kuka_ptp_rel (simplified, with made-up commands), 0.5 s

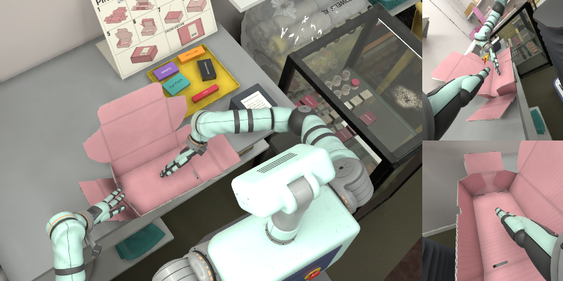R joints 59 30 -65 88 108 -77 46, 377 20 886, -65 8 -76, 55 73 -40, 25, tips 46 88 62, 22 121 81, 4 130 84. L joints 0 50 17 128 119 -105 4, 331 307 997, 1 -8 -100, -53 84 -7, 24, tips 47 -87 63, 22 -119 83, 4 -129 86. Torso joints 300. Base. Camera -184 380 2340, 39 -30 -87, -50 -86 7

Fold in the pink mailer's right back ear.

R: PTP_REL {A1 -0.06, A2 -0.02, A3 -0.03, A4 0.04, A5 -0.11, A6 0.05, A7 0.03}
R: GRIP(10.2)
L: PTP_REL {A1 31.65, A2 5.42, A3 -39.43, A4 -13.10, A5 4.62, A6 -3.49, A7 39.51}
L: GRIP(24.1)
